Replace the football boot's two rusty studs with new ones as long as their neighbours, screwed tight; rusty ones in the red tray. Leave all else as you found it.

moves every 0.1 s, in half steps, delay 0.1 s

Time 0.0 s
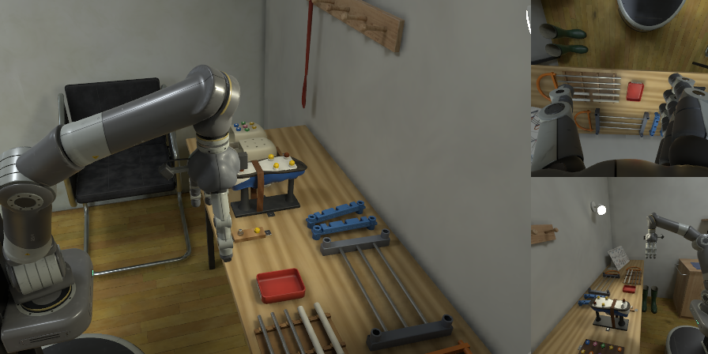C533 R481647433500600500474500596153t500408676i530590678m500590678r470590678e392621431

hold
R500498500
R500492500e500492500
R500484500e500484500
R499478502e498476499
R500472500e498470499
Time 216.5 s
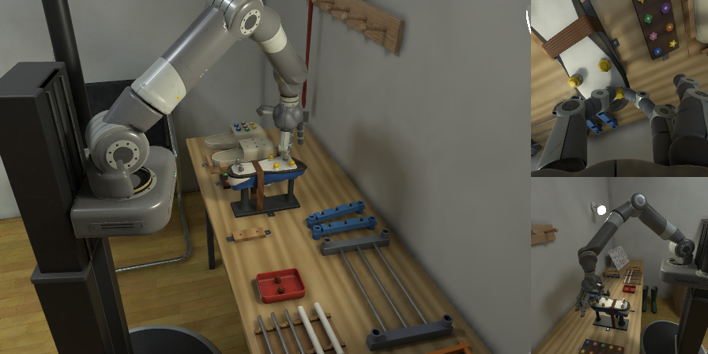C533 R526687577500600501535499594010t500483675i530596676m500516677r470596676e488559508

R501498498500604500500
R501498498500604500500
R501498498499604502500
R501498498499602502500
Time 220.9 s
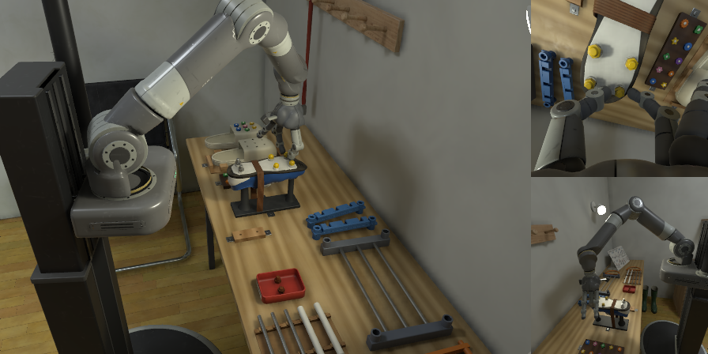C533 R526687577500600500448500586027t500474676i530624657m500524678r470625657e494562502

R500502500500494500500t500503500m500497500
R501504498500490500500t500505500m500496500
R501504498500494500500m500496500
Rt500505500m500496500
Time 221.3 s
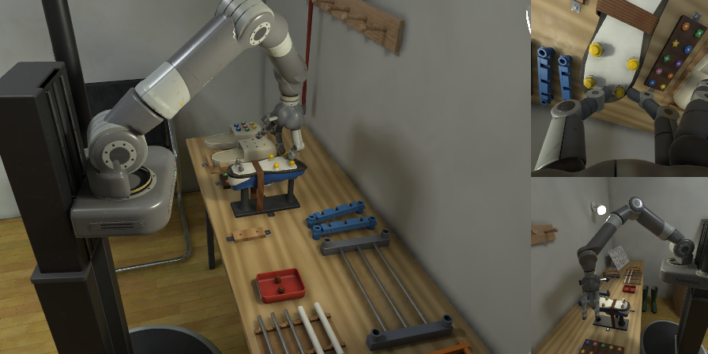C533 R526687577500600500445500583023t500476676i530624657m500522678r470625657e494562502

Rt500505500m500496500
Rt500505500m500496500
Rt500505500m500495500
R498500499500506500500t500504498m500493497r500499501
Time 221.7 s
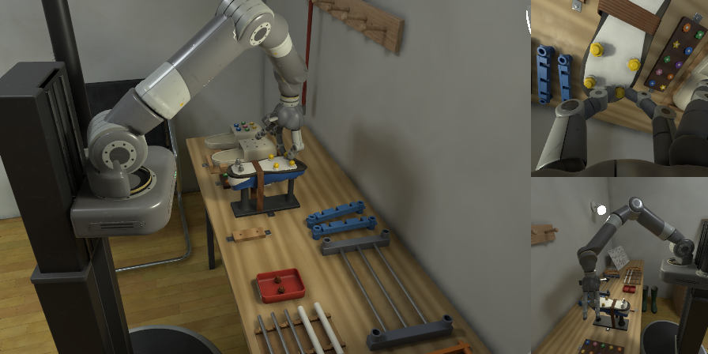C533 R526687577500600500444500583015t500481676i530624657m500519678r470625657e494563502

R498500499500544500500t500514493i500497503m500477489r500494505
R500500500500584500500t500524488i500493506m500463480r500493506
R500500500500602500500t500526487i500490508m500460477r500493506
R500498500500604500500r500492506
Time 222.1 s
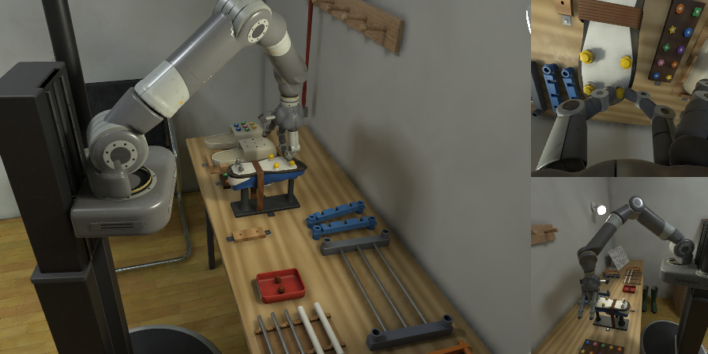C533 R526688577500600500474500597011t500483675i530622660m500516677r470621660e492561504

R500498500500604500500t500526487i500492506r500492506
R500498500500604500500i500492505r500492506
R501498498500604500500i500492505r500492505
R501498498500602500500i500492505r500492505
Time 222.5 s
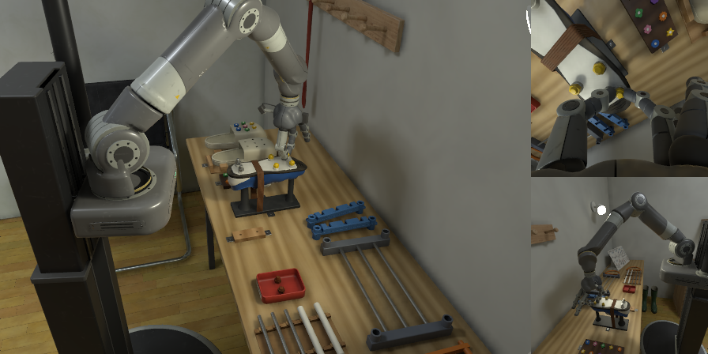C533 R526688577500600500552500585010t500483675i530612667m500516677r470612667e487559509

R501498498500602500500i500492505r500492505
R501498498500604500500i500492505r500492504
R501498498498604499500
R501498498498604499500
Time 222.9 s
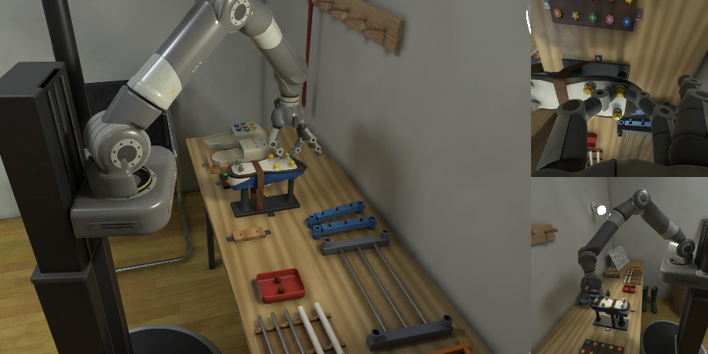C533 R526688577500600500598500521010t500483675i530602673m500516677r470603673e482557514

R501498498500604500500i500499500r500495502e479496518
R499498497500602500500
R499498497500602500500
R499498497500600500500i500498501
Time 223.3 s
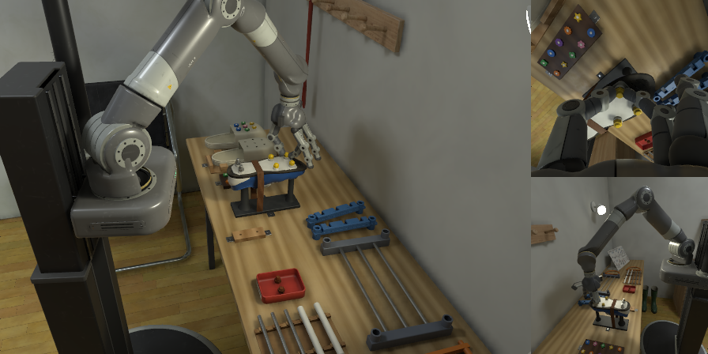C533 R526688577500600500583500444010t500483675i530599675m500516677r470596675e476556519

R499498497500584500500
R499498497500566500500
R499498497500552500500
R499498497500542500500
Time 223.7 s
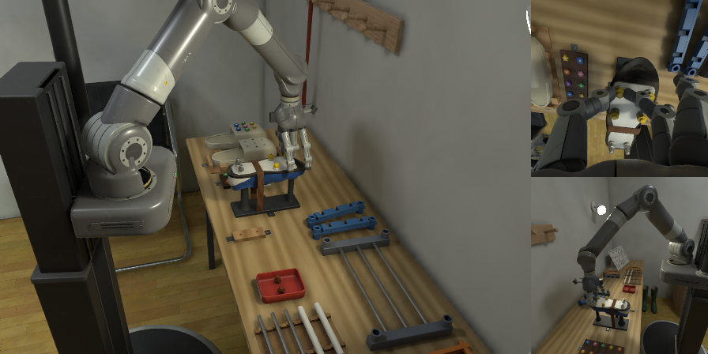C533 R526688577500600500532500405010t500483675i530597676m500516677r470595676e472556523

R499498497500530500500
R499498497500520500500
R499498497500512500500
hold
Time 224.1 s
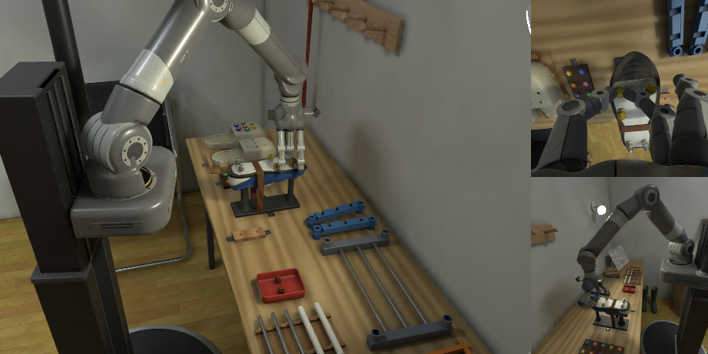C533 R526688577500600500508500400010t500483675i530597676m500516677r470595676e469556525

hold
R499498497500490500500t500520491i500499500m500470485
R499498497500480500500t500507497i500499500m500489496
R499498497499486502500t500499500i500501500m500501500
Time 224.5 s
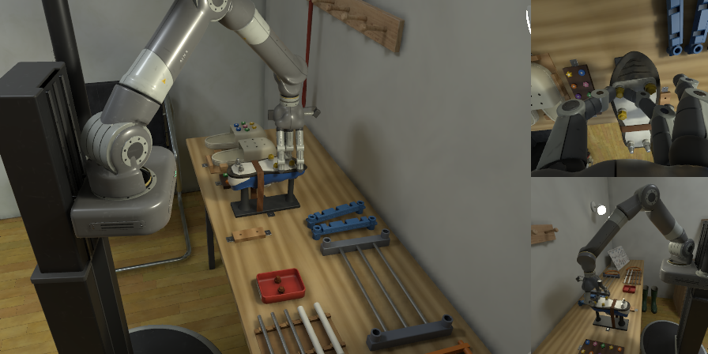C533 R526688577500600500510500400010t500483675i530597676m500516677r470595676e469556525

Rt500498500i500501500m500502500
R500498500500500500500t500497500m500503500
R501496498t500497500m500504500
R501494498t500495500i500513492m500506500r500514493
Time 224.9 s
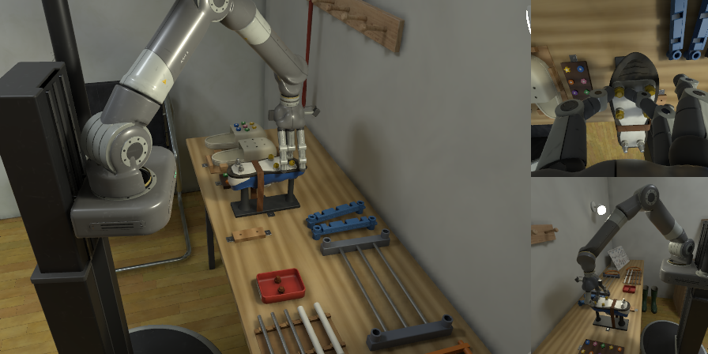C533 R526687577500600500516500401016t500479676i530597676m500518677r470595676e470556525

R500490500t500495500i500516491r500520489
R498484499i500516490r500522486
R498478499t500498500i500514490r500515489
R500474500i500507494r500511491
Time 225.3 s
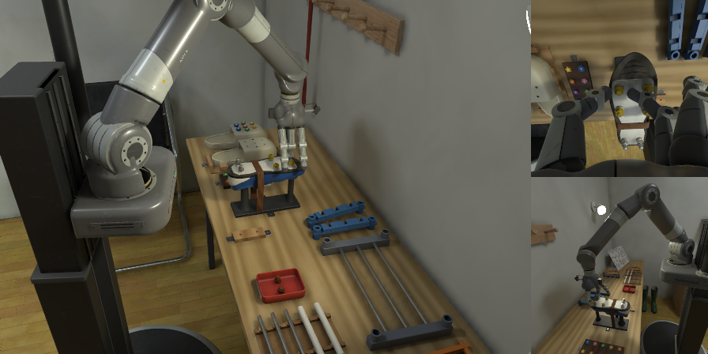C533 R526685577500600500516500401026t500474676i530612667m500524677r470612667e469555524

R500472500i500508494r500507494
R500478500i500506495m500500501r500505496
R500486500i500506495
R500492500i500505496
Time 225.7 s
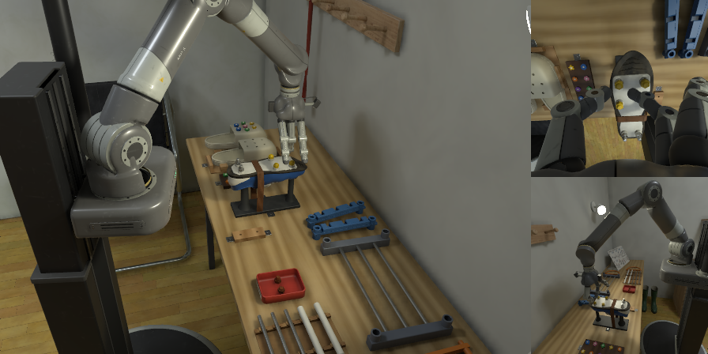C533 R526679577500600500516500401027t500474676i530617664m500524678r470623658e468552522

R500496500i500505496
Ri500505496
Ri500505495
hold
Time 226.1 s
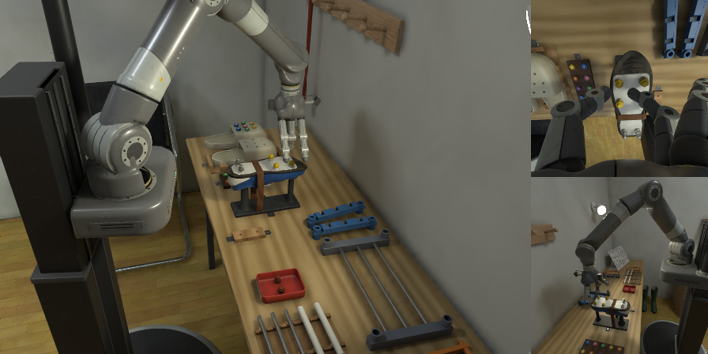C533 R526678577500600500516500401027t500474676i530621660m500524678r470625657e467552522

hold
R500488500t500492500i500503497m500508500
R500474500t500486500i500503497m500514500
R499458497i500503497
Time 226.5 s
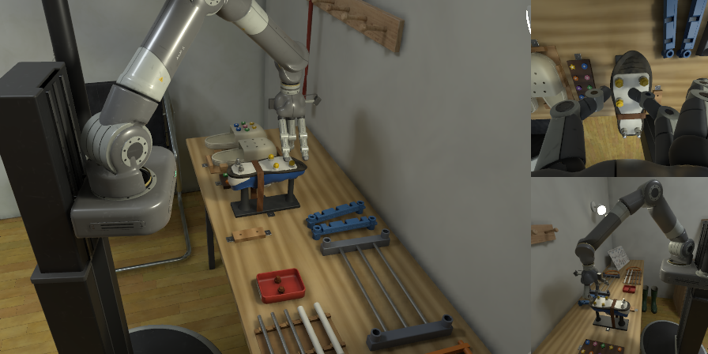C533 R526677577500600500516500401033t500471676i530620661m500527679r470625657e467552522

R496446494i500503497
R487432487i500503497e480468466
R480424478i500503497
R476428473i500503497
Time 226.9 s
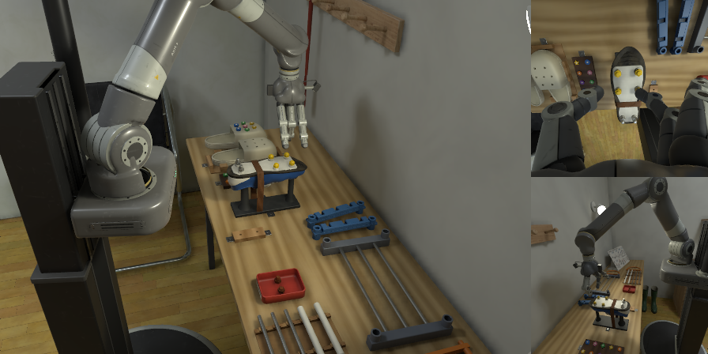C533 R524664575500600500516500401055t500460676i530618663m500538679r470625657e463546517

R471440473i500503497
R476456477i500504496
R483468482
R490480486i500506495
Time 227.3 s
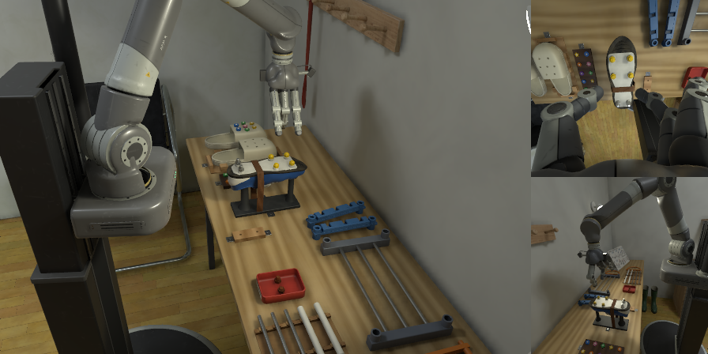C533 R519651570500600500516500401055t500460676i530615665m500538679r470625657e456538508

R492488491
hold
Ri500505496
Ri500505496
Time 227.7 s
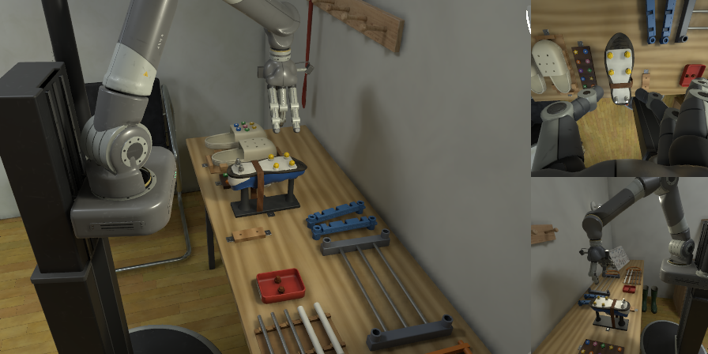C533 R517649568500600500516500401055t500460676i530618663m500538679r470625657e454537506

Ri500505496
Ri500505496
hold
hold
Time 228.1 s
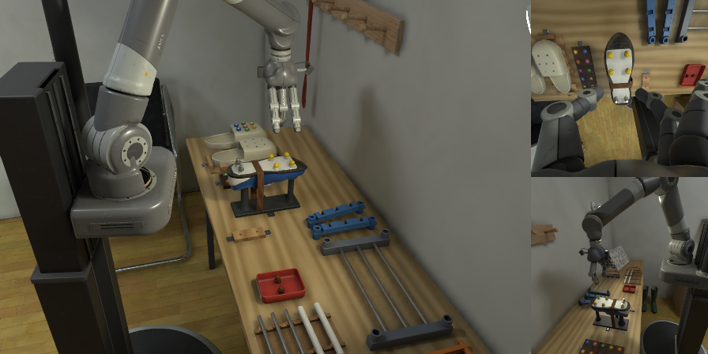C533 R517649568500600500516500401055t500460676i530623658m500538679r470625657e454537506

hold
Ri500502498
hold
hold
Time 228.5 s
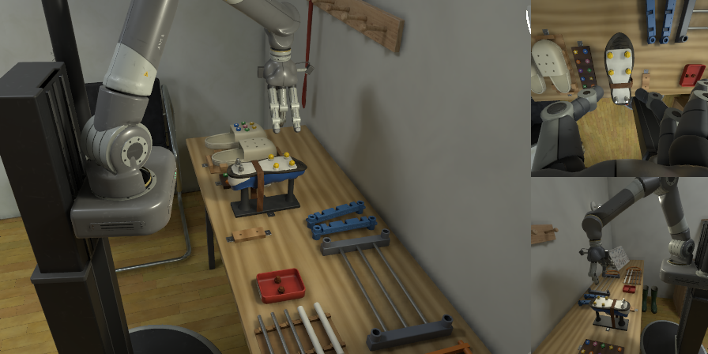C533 R517649568500600500516500401055t500460676i530623659m500538679r470625657e454537506

hold
Ri500503497
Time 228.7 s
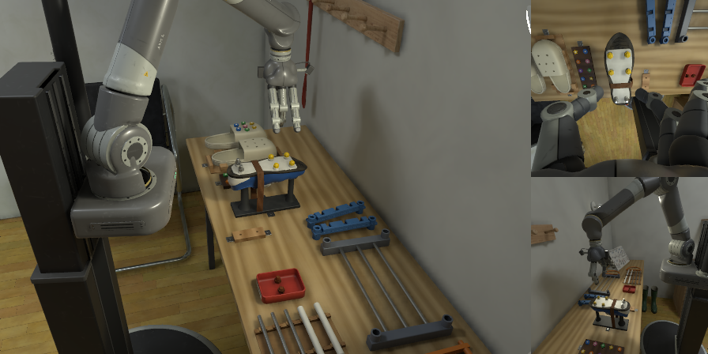C533 R517649568500600500516500401055t500460676i530623659m500538679r470625657e454537506

done
